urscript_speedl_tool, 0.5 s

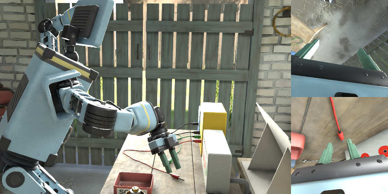R 112 544 1147, 37 85 -38, 72 -1 69, 40. L -288 156 1906, 0 100 0, -40 0 92, 110. Base. Camera 588, 0 23 97, 100 -1 0

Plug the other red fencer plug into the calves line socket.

speedl(in_tool([0.029, 0.014, 0.039, 0.01, 0.00, -0.02]), a=5) # right
rq_move(162) # right
speedl(in_tool([0.000, 0.000, 0.000, 0.00, 0.00, 0.00]), a=5) # left
rq_move(0) # left
set_base([0.000, 0.000, 0.000])
